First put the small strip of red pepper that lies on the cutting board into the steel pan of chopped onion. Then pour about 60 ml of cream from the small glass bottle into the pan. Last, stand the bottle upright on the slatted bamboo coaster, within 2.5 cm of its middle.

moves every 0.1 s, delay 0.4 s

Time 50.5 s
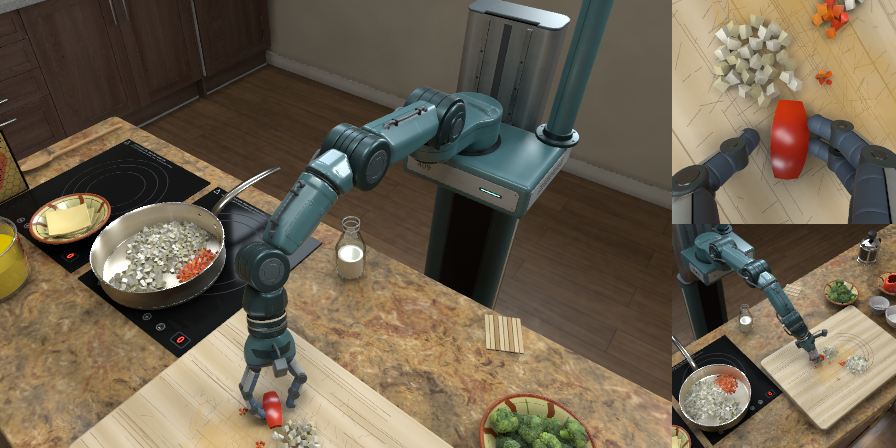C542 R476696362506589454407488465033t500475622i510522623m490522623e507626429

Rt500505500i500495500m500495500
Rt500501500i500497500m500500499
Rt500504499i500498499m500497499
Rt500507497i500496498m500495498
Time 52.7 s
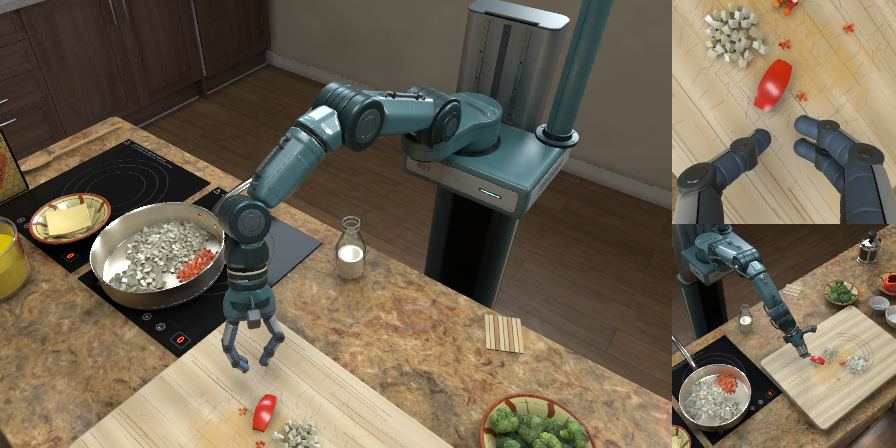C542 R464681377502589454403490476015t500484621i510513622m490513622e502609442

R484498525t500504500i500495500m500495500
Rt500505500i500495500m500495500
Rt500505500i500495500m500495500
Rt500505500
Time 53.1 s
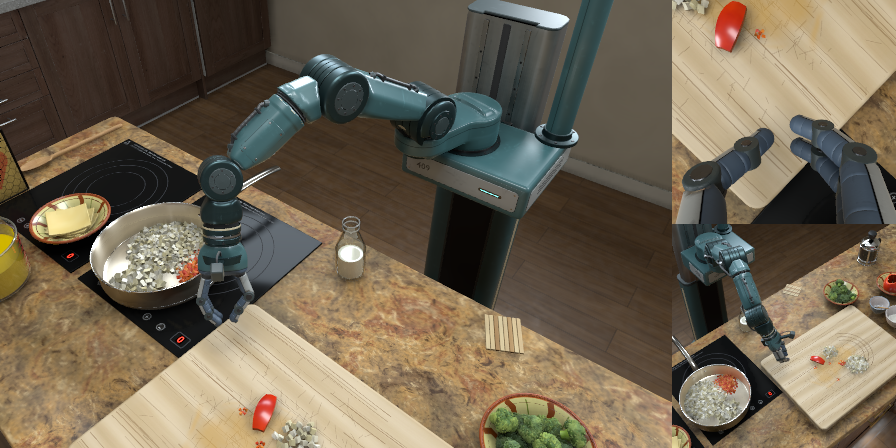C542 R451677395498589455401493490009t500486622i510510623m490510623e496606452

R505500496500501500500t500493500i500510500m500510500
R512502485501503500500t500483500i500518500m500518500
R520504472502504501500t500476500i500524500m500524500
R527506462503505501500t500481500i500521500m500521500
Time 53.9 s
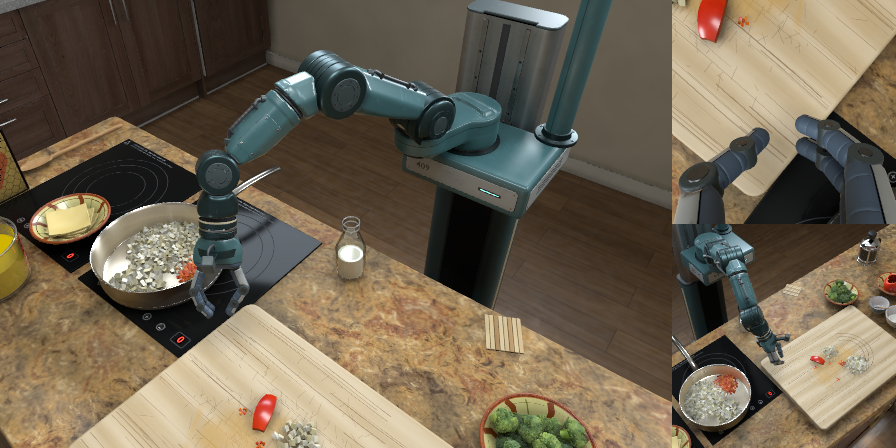C542 R454679391495590457400493497034t500474623i510522624m490522624e501606446

R523505467502505501500
R518504475501504501500
R512502485501503501500
hold
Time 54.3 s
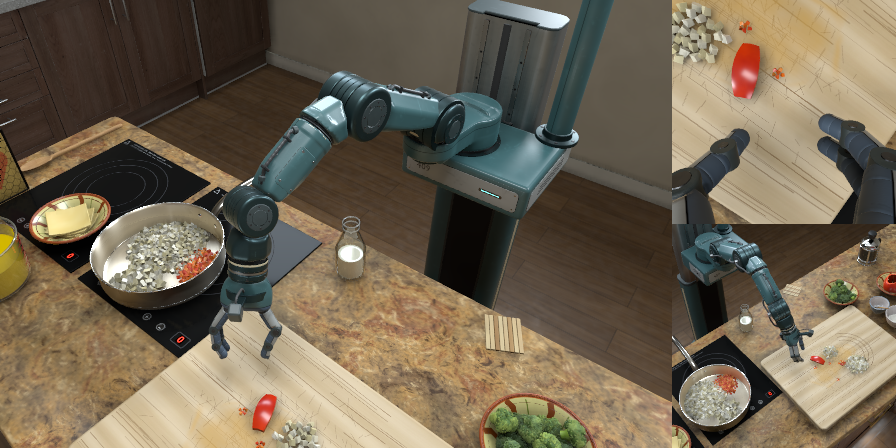C542 R467682373490592461400492506051t500467622i510532623m490532623e510610433

R501500500
hold
R500499502
R500504501t500505500i500495500m500495500
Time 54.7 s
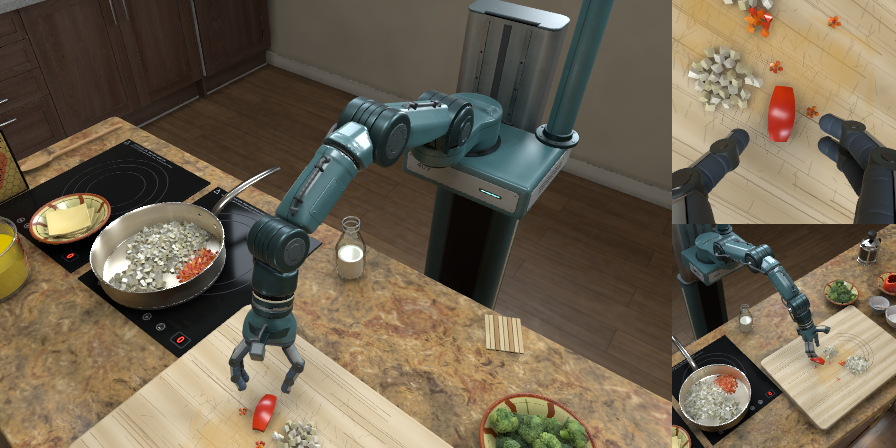C542 R474684363487592464401490511051t500467622i510532623m490532623e515614428

R500513499500501500500
R499521497500502500500t500505500i500495500m500495500
R498524496t500504499i500497499m500497499
R498522497t500501500i500499500m500499500
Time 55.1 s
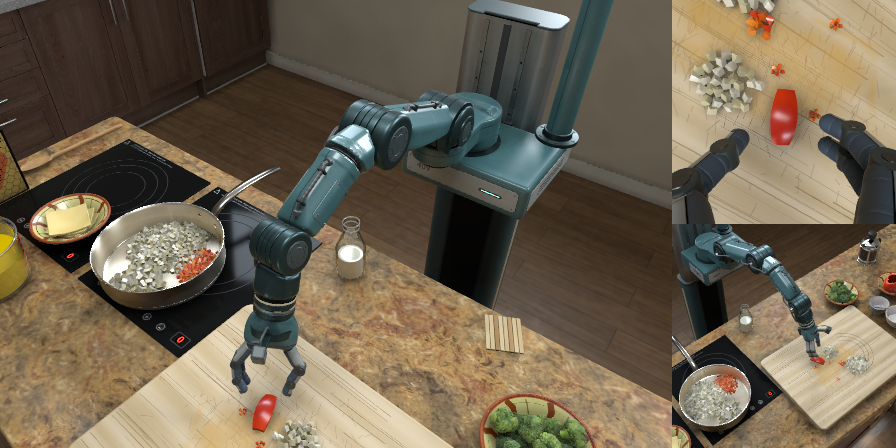C542 R474684363487592464401490511051t500467622i510532623m490532623e514615427

R498517498
R499510500
R500504501
hold
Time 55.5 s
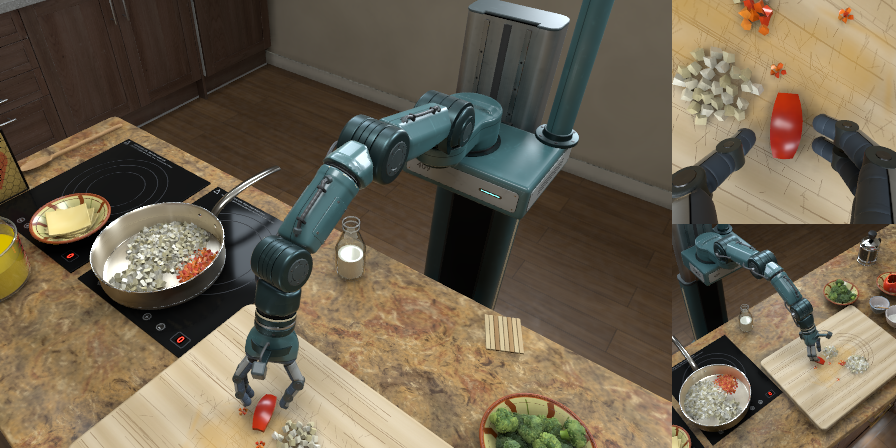C542 R473693361486592464401490512039t500473622i510526623m490526623e514623425

hold
hold
hold
hold
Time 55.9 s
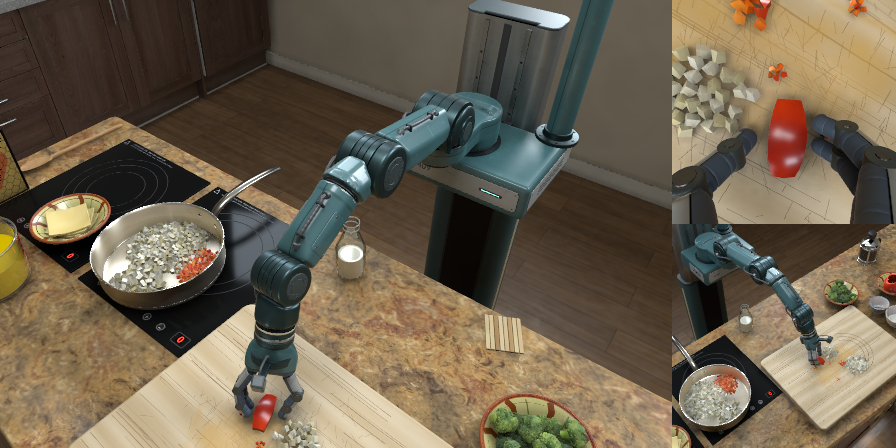C542 R473696360486592464401490512039t500473622i510527623m490527623e513626424

hold
R499504502
R498506502
hold
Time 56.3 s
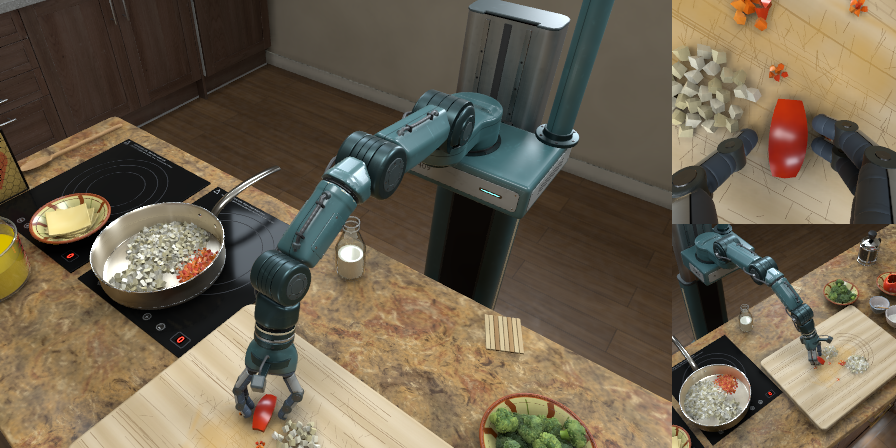C542 R473697360487592464401491512039t500473622i510527623m490527623e513627424

Rt500499501
hold
hold
hold
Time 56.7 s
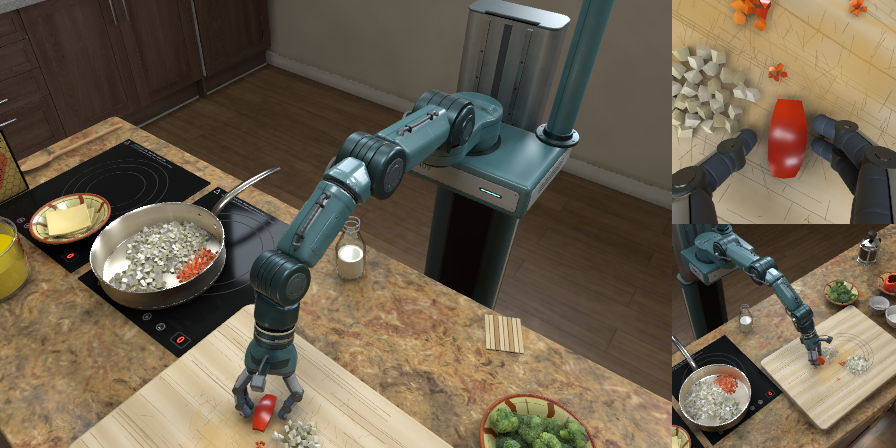C542 R473697360487592463401491512040t500473622i510527623m490527623e513628425

hold
R500503501t500501501i500498500m500498500
R500500501t500505499i500496499m500496499
R500499501t500506499i500495499m500495499
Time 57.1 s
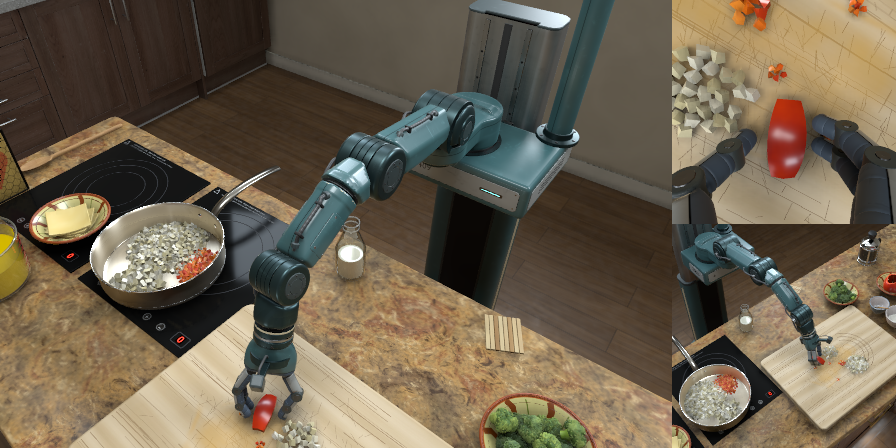C542 R473697360487592463401491513040t500473622i510527623m490527623e513628425

Rt500506499i500495499m500495499
Rt500505499i500496499m500496499
Rt500498501i500501501m500501501
Rm500502501
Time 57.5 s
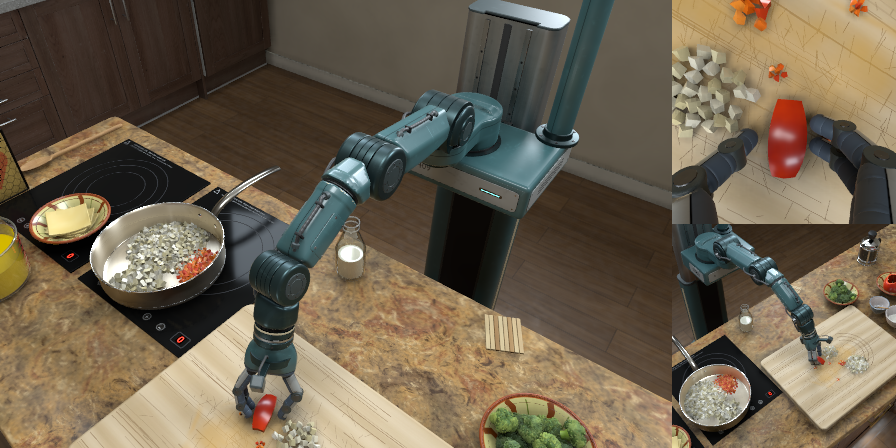C542 R473697359487592464401491512034t500476621i510524623m490524623e513627424

Rt500497501i500502501
Rt500504500i500495500m500495500
Rt500504500m500495500
Rt500504500i500495500m500495500
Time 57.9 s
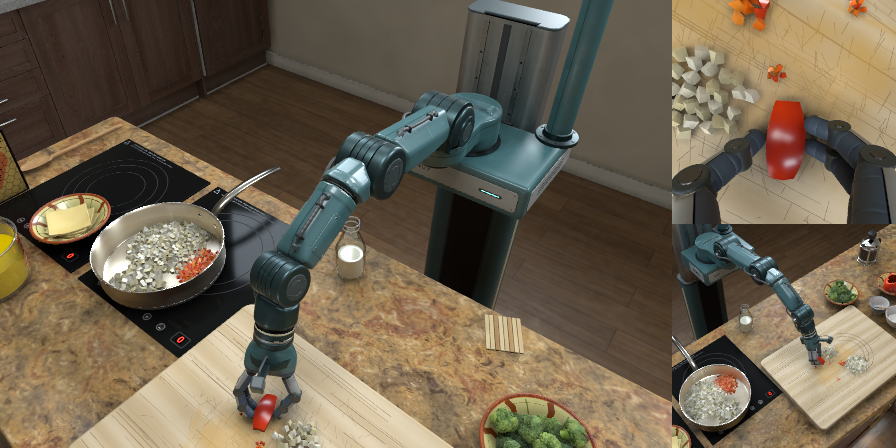C542 R473697360486592464401490512032t500477622i510523623m490523623e513626424

Ri500495500m500495500
Ri500498499m500498499
Rt500506498i500496498m500496498
R501495502i500497499
R501486502t500507498i500496499m500496499
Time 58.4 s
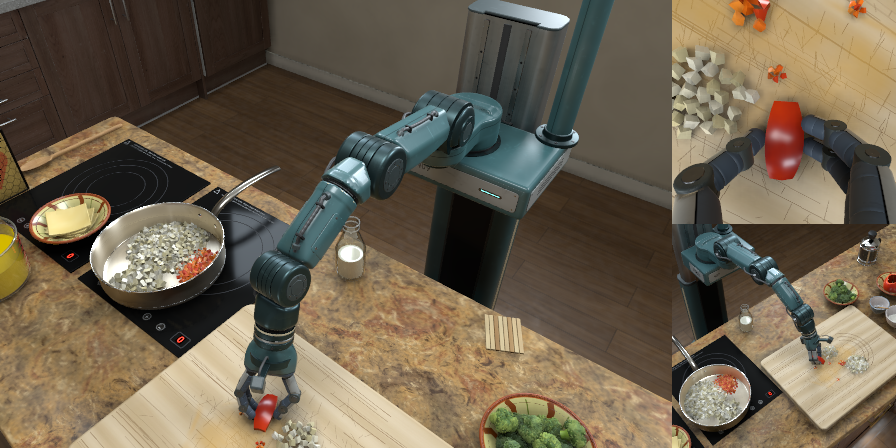C542 R473696360486592464401490512024t500479622i510518624m490518624e513626424

R500479503t500505499i500497500m500495499
R500475503i500499500
R500480502m500493499
R501490502
hold
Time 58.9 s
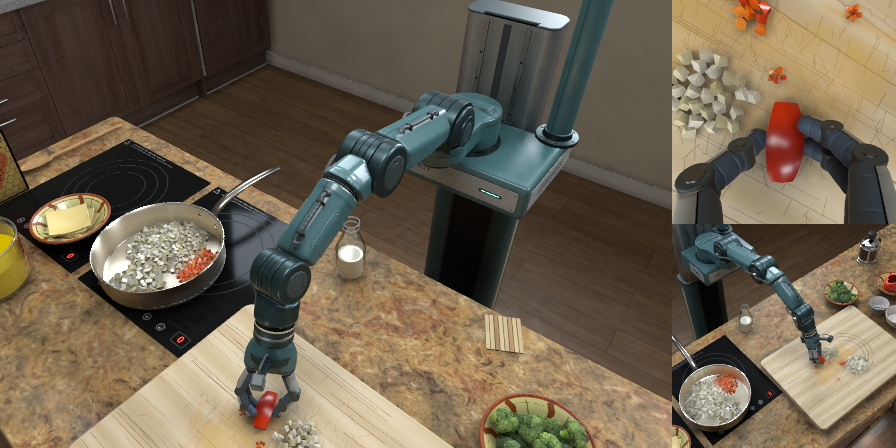C542 R473693359486592464401490512022t500482622i510516622m490519623e514623425

Rt500506499i500498500
hold
R496497509
R489492520499501499500
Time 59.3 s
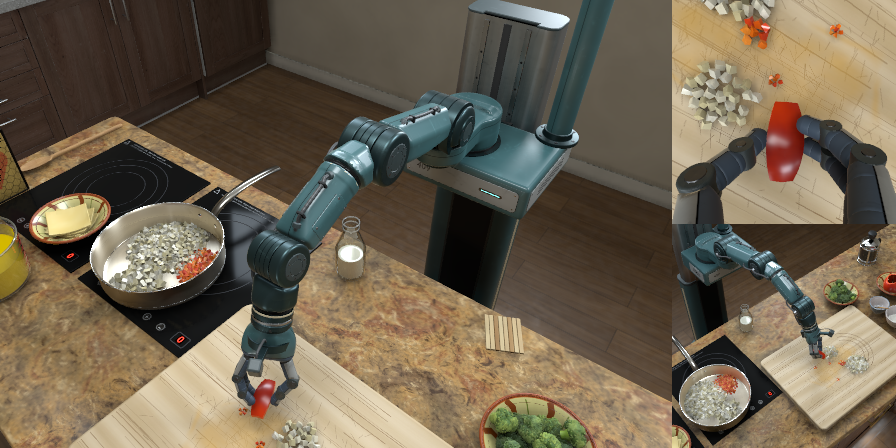C542 R473686360486592464401490512021t500481622i510516623m490518624e514620425

R481487532499502499500
R476485540500502499500
R473485544500502498500
R472486546500502498500
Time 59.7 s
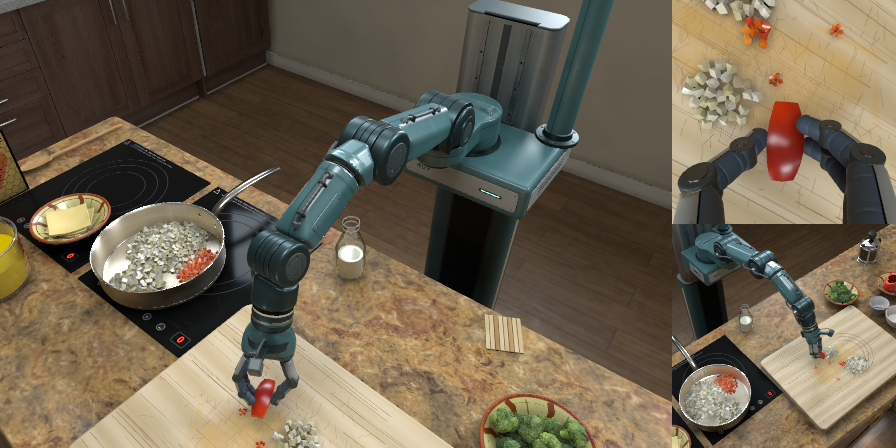C542 R471686361486592464401490512021t500482622i510516623m490518624e513617428

R471488547500503498500
R471491546
R471494546499502499500
R471496547500502499500
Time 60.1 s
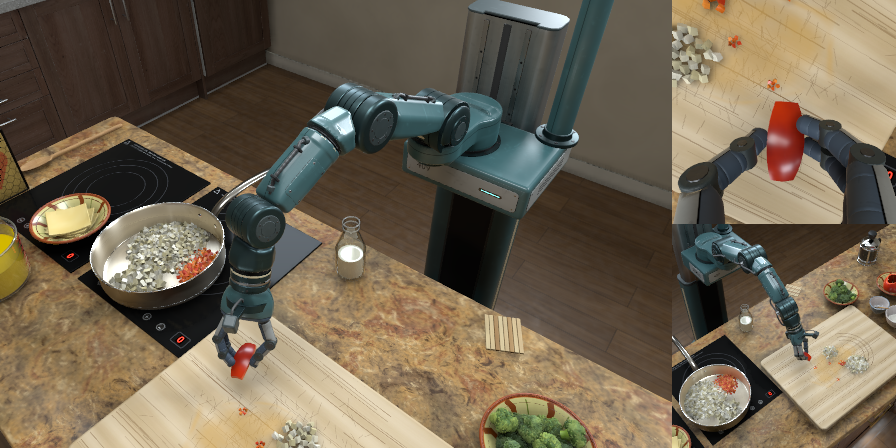C542 R461680378487592464402492516021t500482622i510516623m490518624e506608438

R471497547500503498500
R471499547
R471500547500502499500
R472500546500502499500
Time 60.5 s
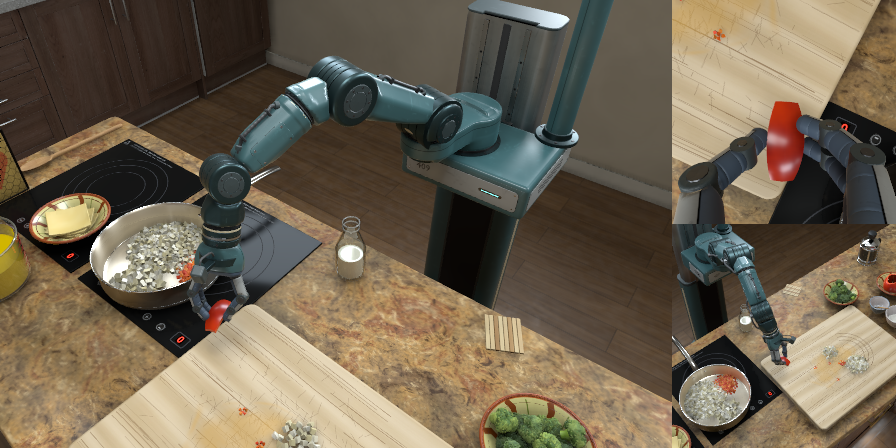C542 R448677397487592464402494519021t500482622i510516623m490518624e499605450

R472501546499503498500
R472502546
R474510543500502499500
R478522537500502499500
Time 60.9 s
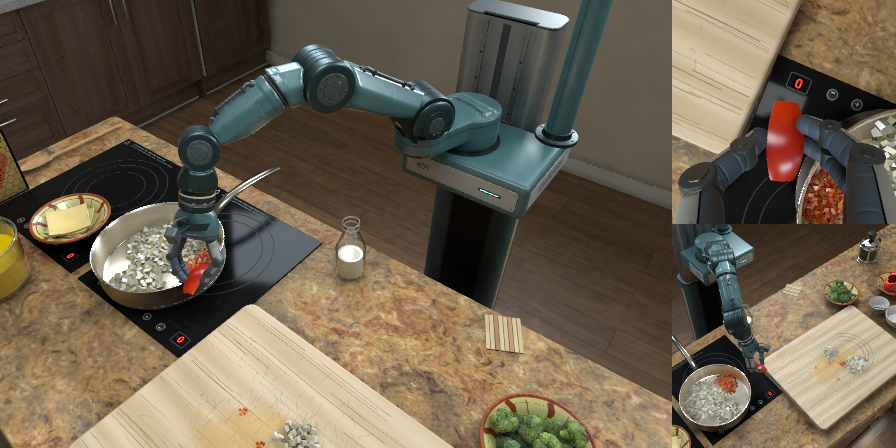C542 R435676416488593464403496522021t500482622i510516623m490518624e491607461

R483532528500502499500
R490538518500502500500
R495536510
R498529505500501500500t500505498m500492497
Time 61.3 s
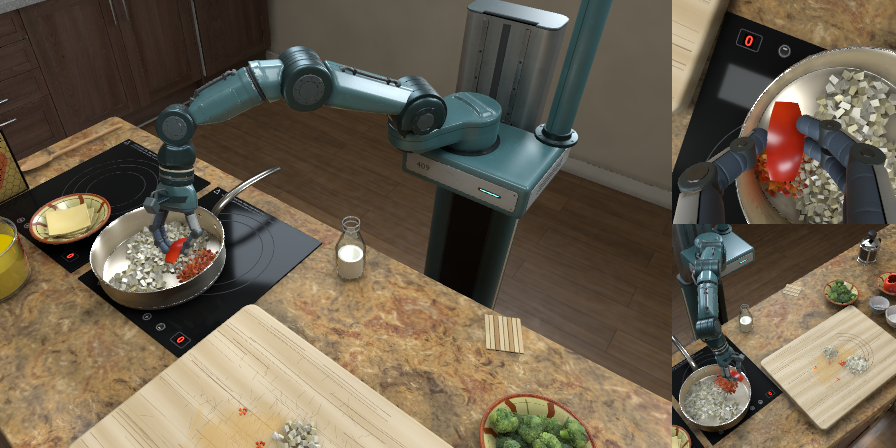C542 R422680435489593464403499526021t500482622i510516623m490518624e482617471

R500518503
R501508502
hold
hold
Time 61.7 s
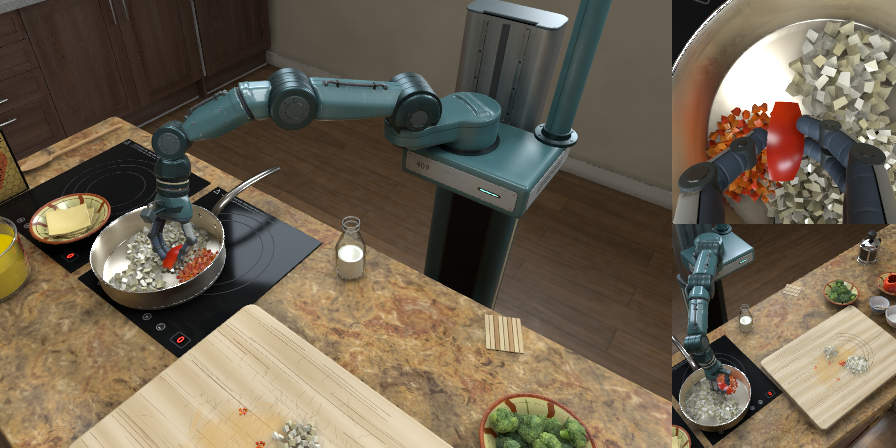C542 R418695442489593464404500528021t500482622i510516623m490518624e478629475

hold
hold
hold
R503498499
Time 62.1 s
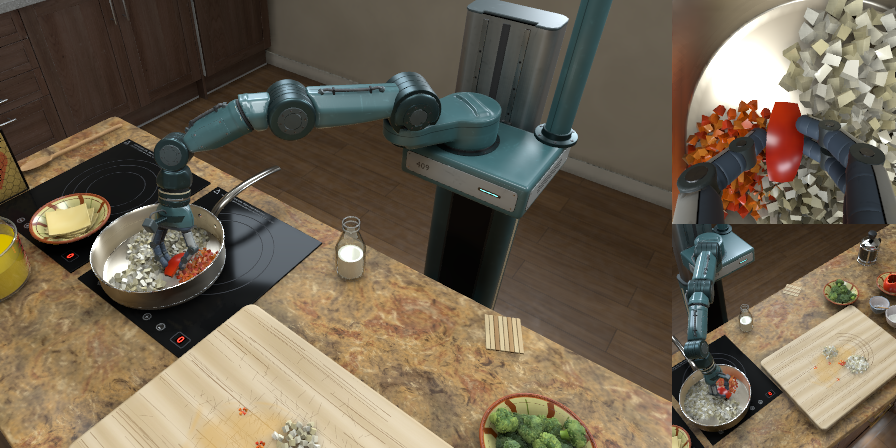C542 R417699442489593464404500528021t500481622i510515623m490518623e478631475

hold
hold
R502499500
hold
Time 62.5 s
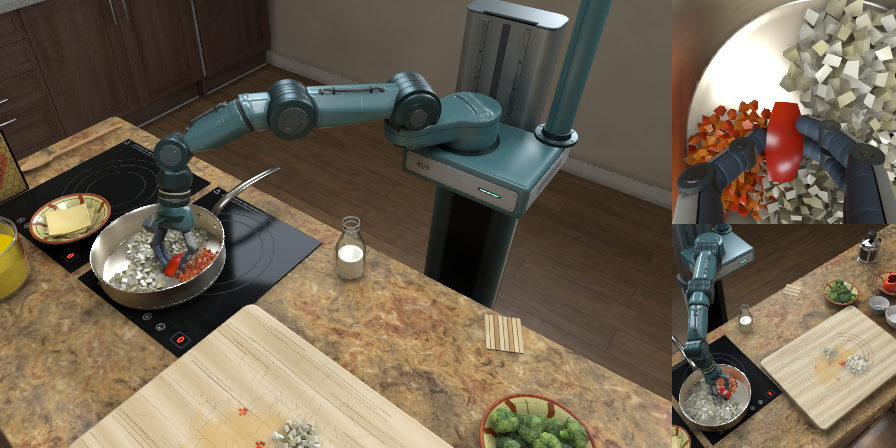C542 R417699442489593464404500528021t500481622i510515623m490518623e478630475

Ri500499500m500495499
R501498500t500502500i500499500m500498500
R501497500t500499500i500501500m500501500
R502496501t500498500i500502500m500502500
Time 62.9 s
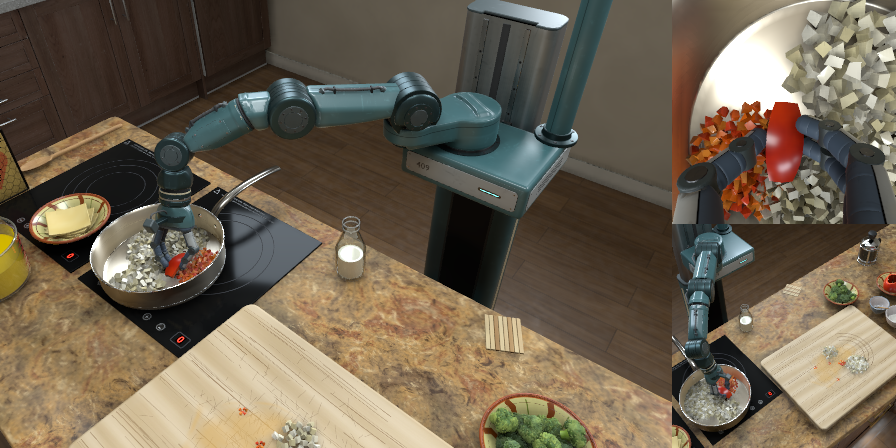C542 R418699442489593464404500528021t500481622i510515623m490518623e478630475

R502495501t500497500i500504500m500503500
R505488501498499500500t500496500i500505500m500504500
R509480503495497500500t500489500i500513500m500510500
R513469504492496500500t500482500i500520500m500517499
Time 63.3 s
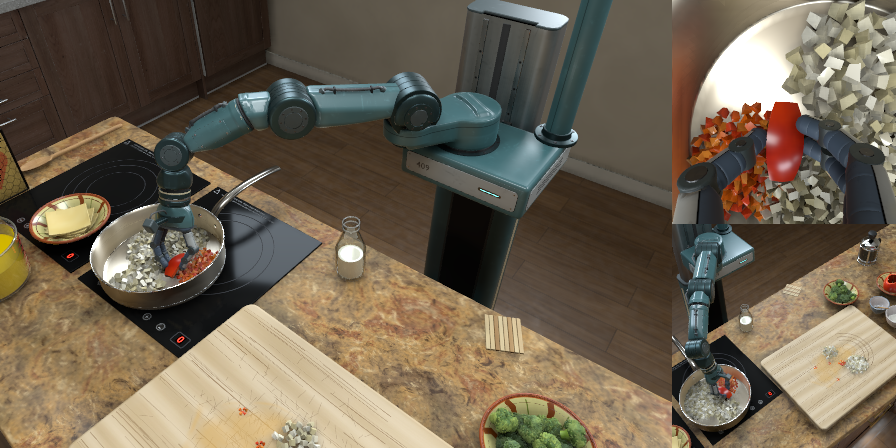C542 R418698442489593464404500528023t500480622i510516623m490519624e478629475

R518462506490495500500t500476500i500525500m500523499
R527461508488493500500t500473500i500526500m500526500
R536466511487492500500t500482499i500519499
R544478514487492500500t500491499m500510499
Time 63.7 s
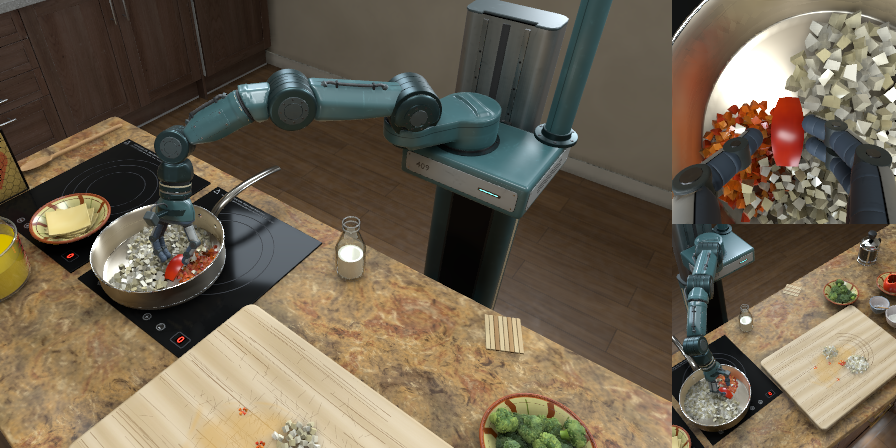C542 R420692442490591460403501526039t500473623i510525623m490526624e480620477

R549490516487493500500
R551497517487493500500
R552500517487493500500
R552502518488493500500
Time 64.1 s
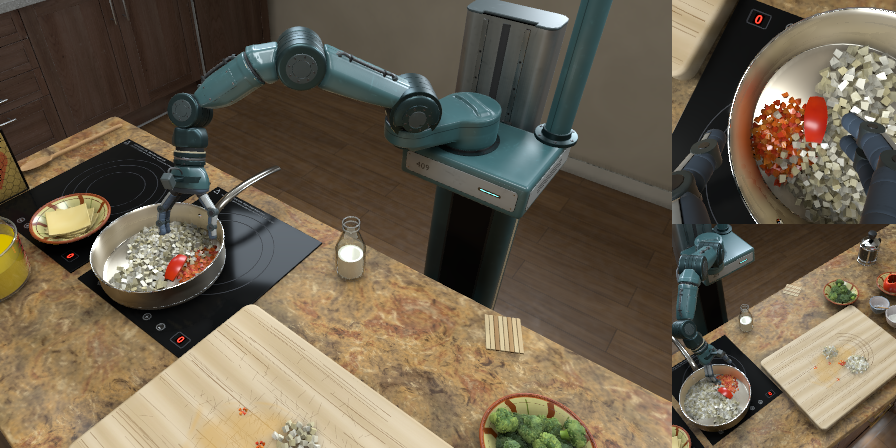C542 R432677446495582444401504516093t500446623i510552624m490553624e487602483

R552502518488492499500
R552502517488492499500
R552502517488493499500
R552502518488493499500
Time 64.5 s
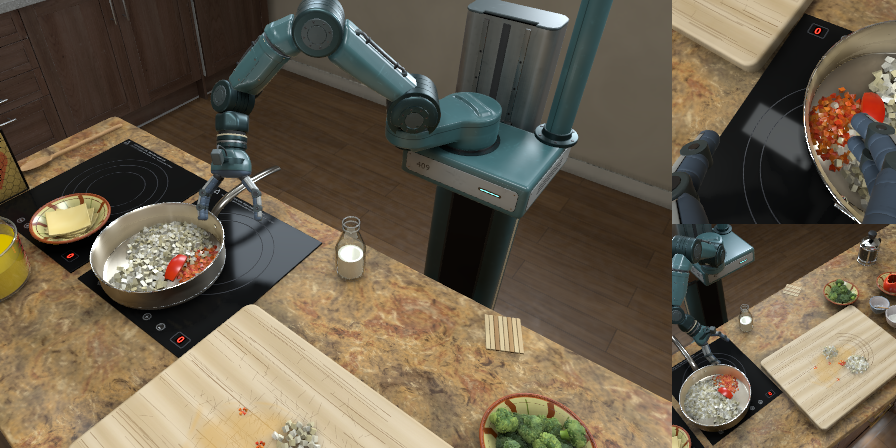C542 R453676453500570429400505505096t500444622i510555623m490555623e494594491

R552503518487492500500
R551506516487491500500
R548511513486491500500
R538519506486491499500
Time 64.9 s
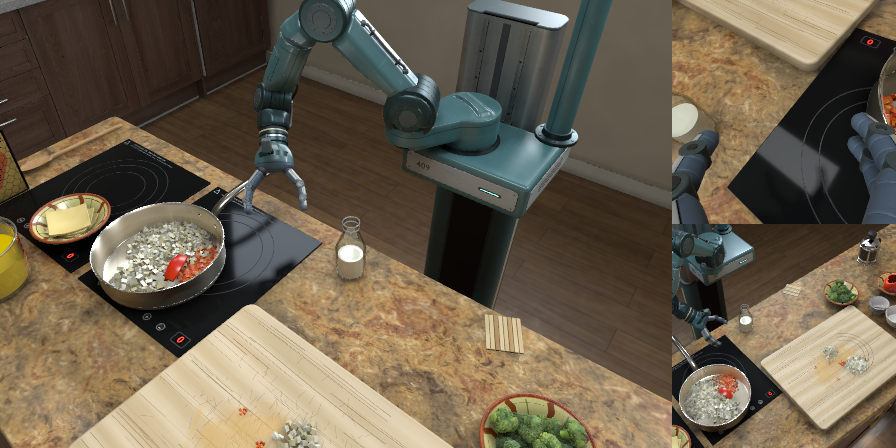C542 R474676461507557418400505495096t500444622i510555623m490555623e496593501

R527527499486492499500
R516528494489493500500
R508523493493495500500
R503514495497497500500
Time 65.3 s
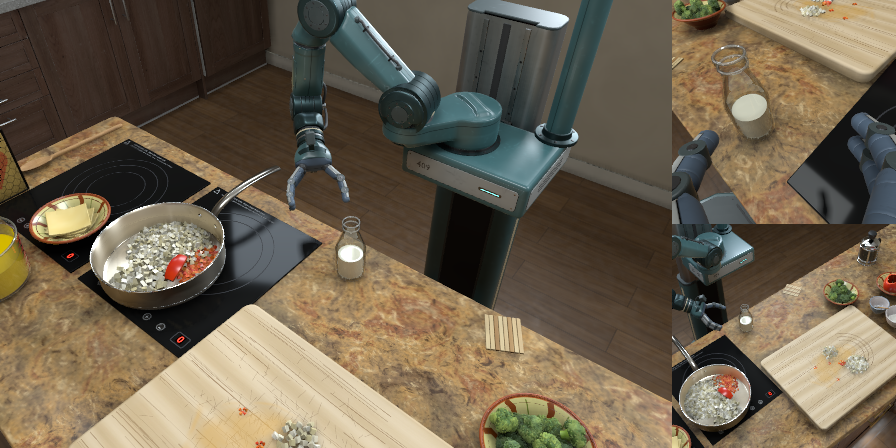C542 R494679467517540410402502483096t500444622i510555623m490555623e492602515

R502505498499499500500
hold
hold
hold
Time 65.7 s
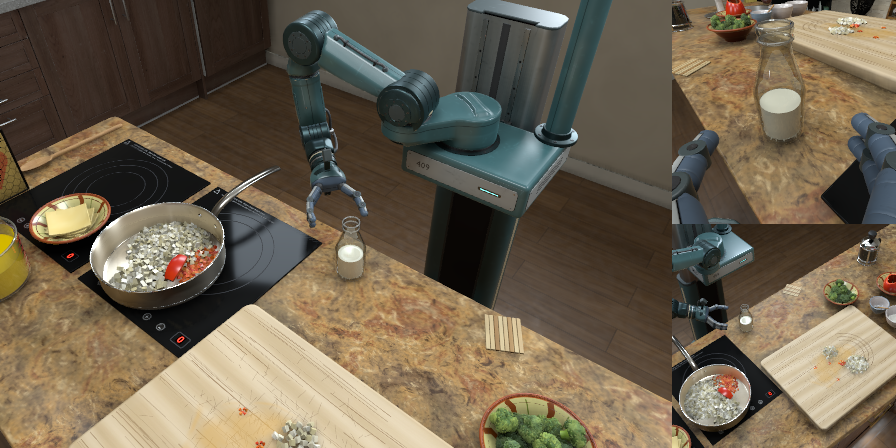C542 R500689465525526407403500474096t500444622i510555623m490555623e485618518

hold
R500500500
hold
hold
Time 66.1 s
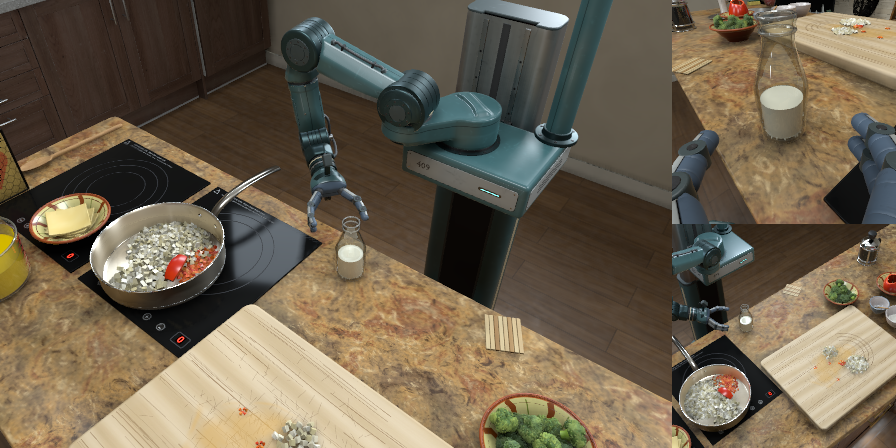C542 R500690464525526407403500474096t500444622i510555623m490555623e485618518

hold
R506502486t500509500i500492500m500492500
R512505472t500509501i500497501m500498501
R514508463t500512502i500491502m500491502
R513509463t500503500i500495500m500495500
R510508469t500503499i500497499m500495499
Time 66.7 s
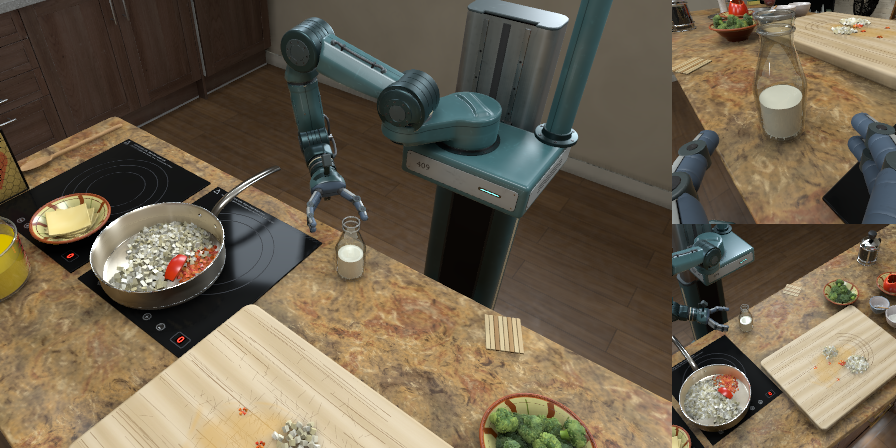C542 R501690463525526407403500474093t500446622i510553623m490553623e485618516

R508506477t500497499i500498499
R505503488t500499499i500497499m500497499
Rt500501500i500497500
Rt500507500i500494500m500494500
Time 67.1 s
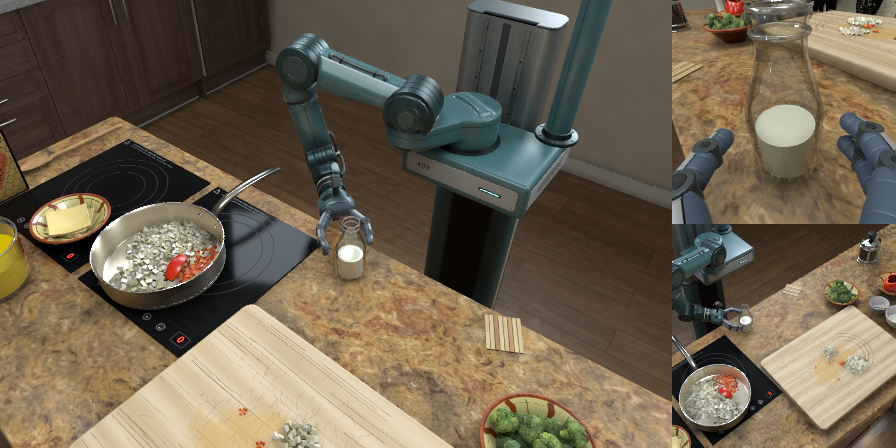C542 R506694448525526407404500474076t500455623i510546624m490545624e483623504

R500499501t500518499i500486500m500486500
Rt500503500i500496500m500496500
Rt500499500i500495500m500495500
Rt500499500i500495500m500495500
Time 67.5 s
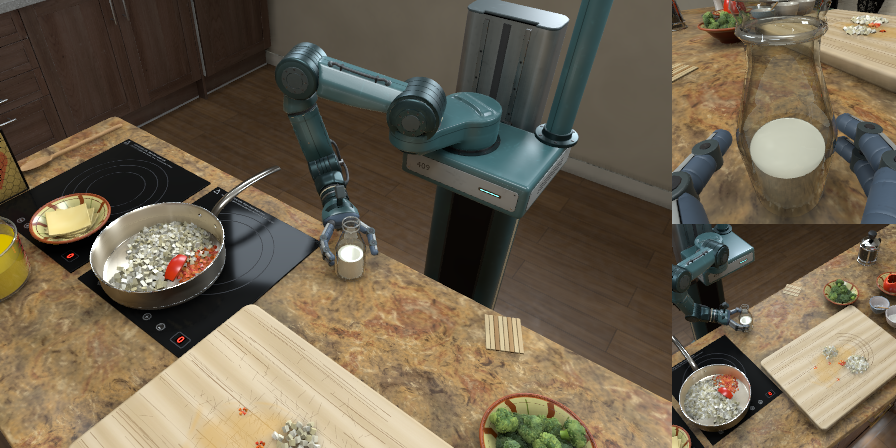C542 R507695444525526407403500474072t500456622i510542623m490542623e483624501

Rt500513499i500487499m500487499
Rt500524496i500481497m500480497
Rt500524495i500481496m500481496
R501498500t500528493i500477495m500476495
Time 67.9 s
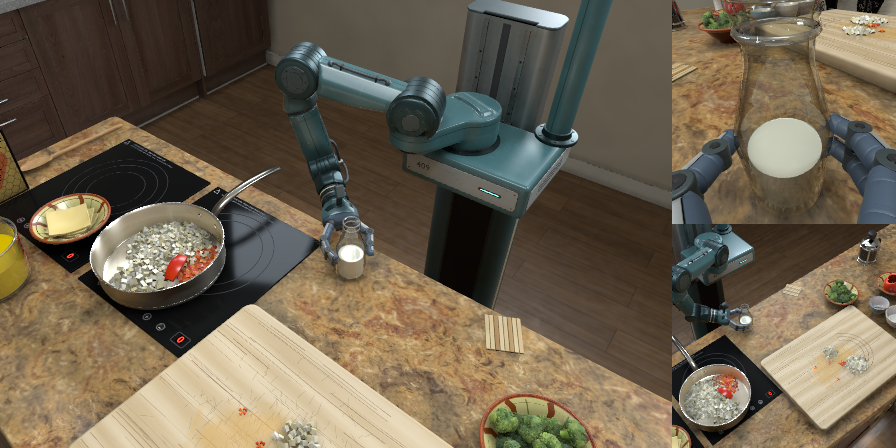C542 R507695444525526407403500474060t500461622i510535623m490535623e483624501

R501491500
R501482501
R501476501
R501476501
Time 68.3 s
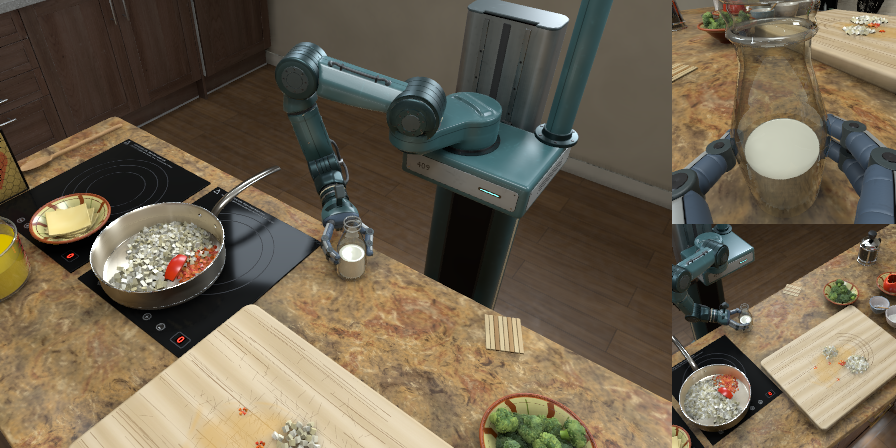C542 R507695444525526407403500474054t500464622i510532623m490532623e483624500

R502484501
hold
R501498500
hold
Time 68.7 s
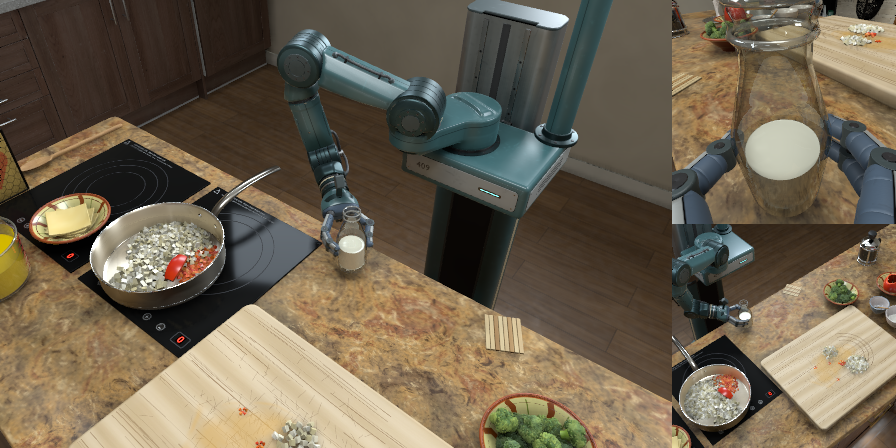C542 R507686444525526407403500474053t500464622i510532623m490532623e485615500

R498498501
R487492501500503498500
R474485500501507496500
R463479499501510495500
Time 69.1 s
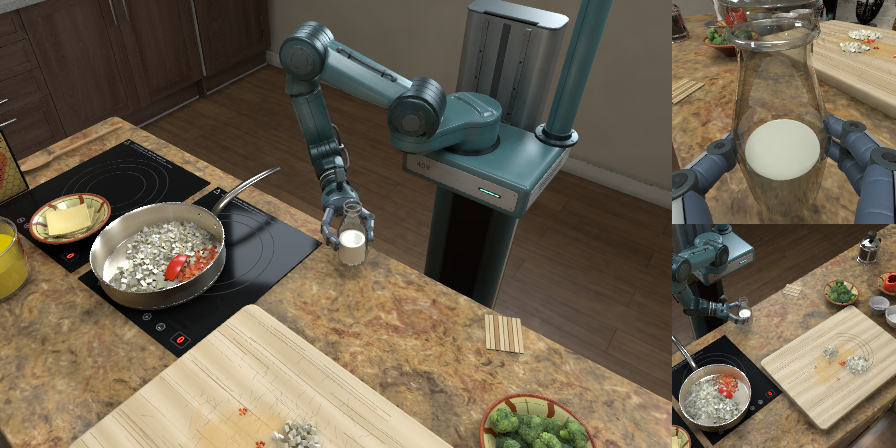C542 R507685444525526407403500474053t500464622i510532623m490532623e486613500

R456476499501511494500
R453475499501512493500
R452475499501513492500
R454478499501515491500
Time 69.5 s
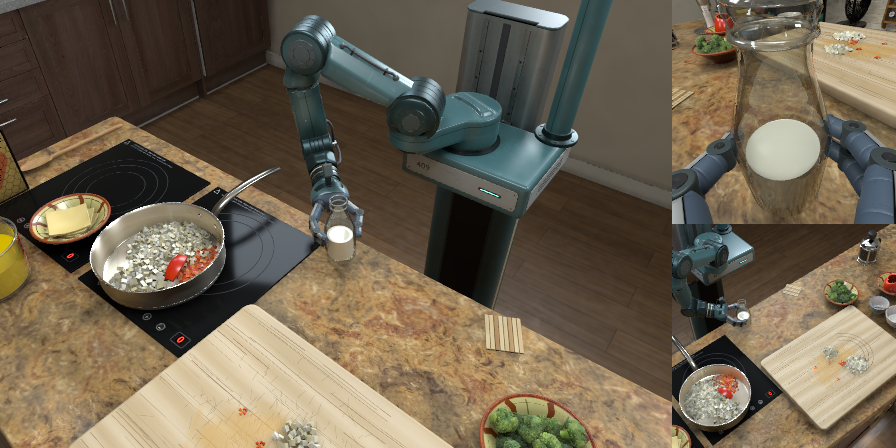C542 R496680444519526405402505482053t500465622i510532623m490532623e488607497

R456483500501517491500
R461490500502517490500
R466495499502517490500
R470498499502518490500
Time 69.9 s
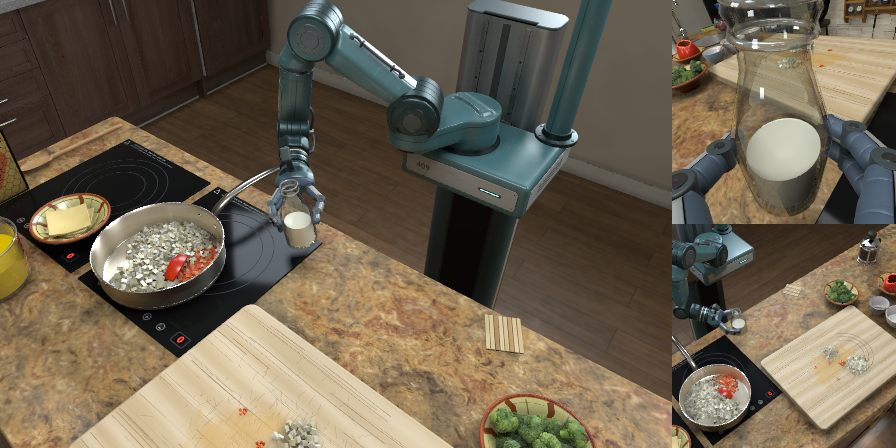C542 R476670443504527404402517501053t500465622i510532623m490532623e491600494

R473500500502518490500
R474501500502517490500
R474502499502517491500
R475502499502517491500
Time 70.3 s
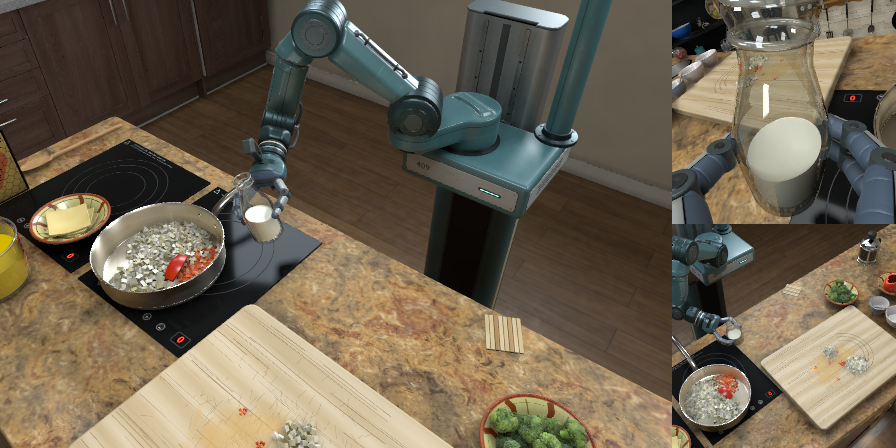C542 R460667442485531406408531525053t500465622i510532623m490533623e493598491

R475502499502517490500
R475501499502517490500
R475501499502517490500
R475501499502516490500
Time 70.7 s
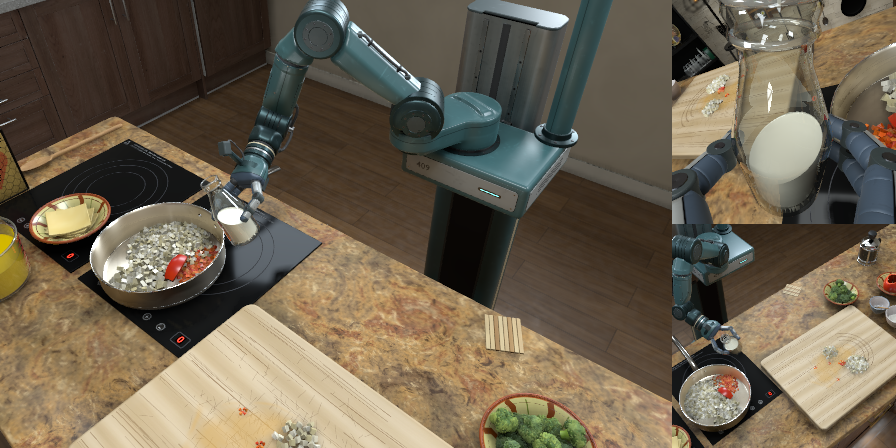C542 R448669441467537413423542547053t500465622i510532623m490533623e494597487

R476502499502516490500
R478503500501515488500
R481505500499512486500
R484508500497509484500
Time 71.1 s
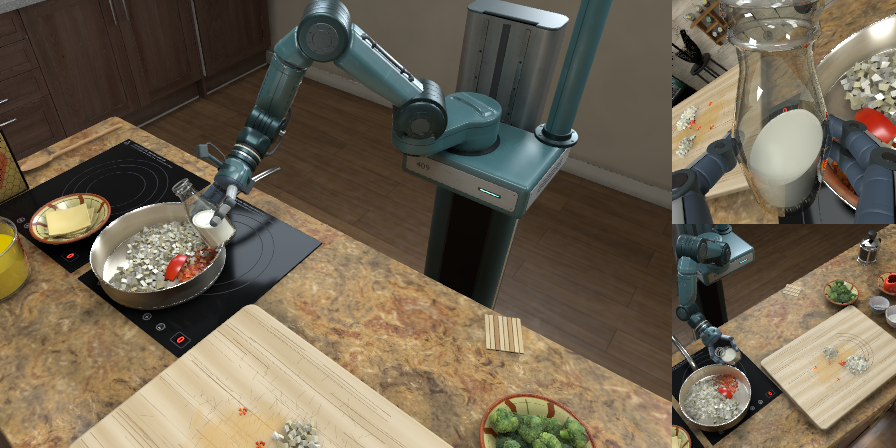C542 R436670441454546424444551565053t500465622i510532623m490533623e495596483

R488510501496507483500
R492511501494506482500
R495511501493504482500
R497511501493502483500
